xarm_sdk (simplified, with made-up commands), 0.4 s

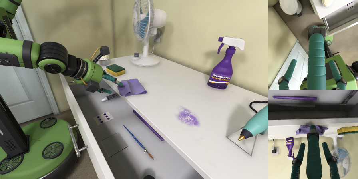R 430 -545 260, 77 13 -63, -43 83 -35, 56. L 451 -31 562, 0 0 -100, 0 -100 0, 102. Camera 240 -963 515, 49 70 -52, 83 -56 3
right.set_servo_cartesian([430.2, -544.7, 260.4, -150.5, 44.0, -131.2])
right.set_gripper_position(465)
left.set_servo_cartesian([451.0, -30.7, 561.5, 179.9, -0.1, 0.1])
left.set_gripper_position(850)

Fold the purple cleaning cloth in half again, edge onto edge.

right.set_servo_cartesian([468.2, -544.6, 272.0, -170.8, 22.6, -157.0])
right.set_gripper_position(431)
left.set_servo_cartesian([451.6, -30.3, 561.3, 179.9, -0.1, 0.1])
